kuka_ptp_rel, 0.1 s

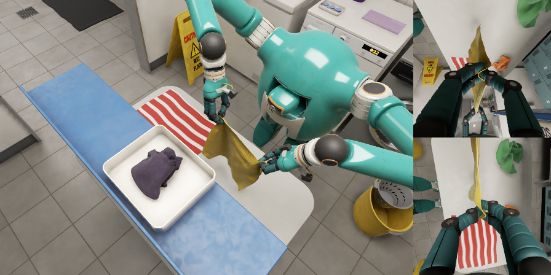R joints 148 67 -112 109 131 -59 59, 442 -80 1143, 15 31 -94, 99 -4 15, 0, tips 0 -4 145, 12 0 146, -12 0 146. L joints 103 80 -68 116 -63 64 61, 442 117 1096, 13 -52 -84, 99 6 12, 0, tips 0 3 145, 12 -3 148, -12 -3 147. Torso joints 460. Base. Camera 845 238 1809, -41 -37 -83, -70 72 2

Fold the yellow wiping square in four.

R: PTP_REL {A1 -0.25, A2 0.76, A3 -0.16, A4 1.66, A5 -0.46, A6 1.13, A7 0.75}
L: PTP_REL {A1 0.95, A2 0.42, A3 -0.08, A4 1.21, A5 -0.61, A6 1.24, A7 1.52}
